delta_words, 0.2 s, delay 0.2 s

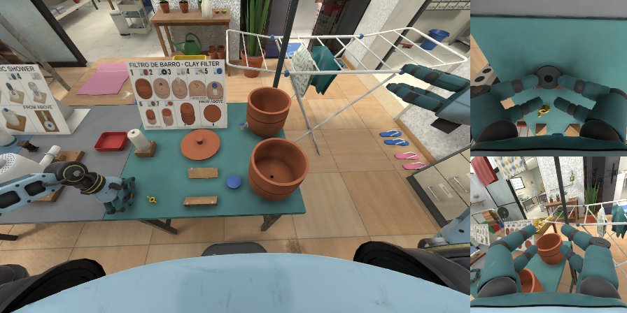R 367 187 323, -48 7 88, 86 26 45, 36, tips 19 -26 131, 19 26 131, -19 26 131, -19 -26 131. L -395 591 199, 28 96 1, -4 0 100, 23, tips 19 19 109, 19 -20 109, -19 -16 108, -19 16 108. Base. Camera 594, 0 83 55, 100 0 0

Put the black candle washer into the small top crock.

R right 0t500500500i500501500m500501500r500499500 L up 13 tipaway 0 close 17t500496499i500507497m500504498r500496498 B500500500
